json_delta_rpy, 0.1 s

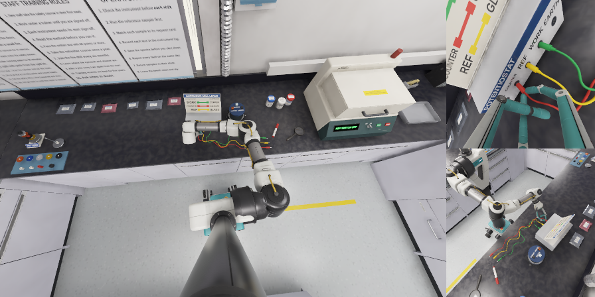R 643 110 55, 65 -9 -76, -75 11 -65, 43, tips 0 54 155, 9 14 197, -6 12 197. Base. Camera 29 -10 1109, 36 -6 -93, -16 -99 0

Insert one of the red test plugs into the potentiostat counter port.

{"arm": {"position": {"x": 0.8, "y": -1.2, "z": 0.5}, "grip": 0.16}}
